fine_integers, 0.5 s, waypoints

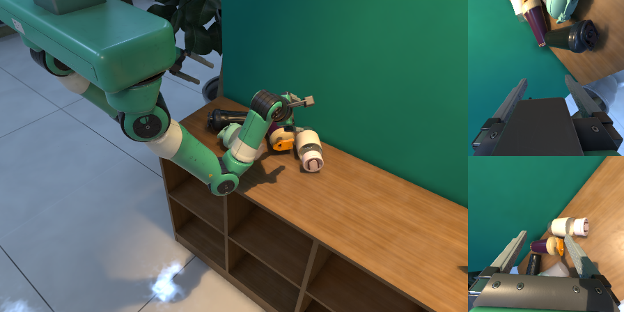R 457 -305 935, 81 9 -58, -45 -55 -71, 80. L 438 101 931, 71 -41 -57, -33 52 -79, 80. Base. Camera -308 -756 1552, 54 51 -67, 69 -73 0
45666,-30491,93461,-21557,11000,-10349,8000,43754,10142,93051,-8772,22013,-9687,8000,0,0,0

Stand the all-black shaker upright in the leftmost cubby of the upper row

45666,-30491,87861,-21522,11086,-10376,8000,43754,10142,87451,-8772,22008,-9690,8000,21,-50,1
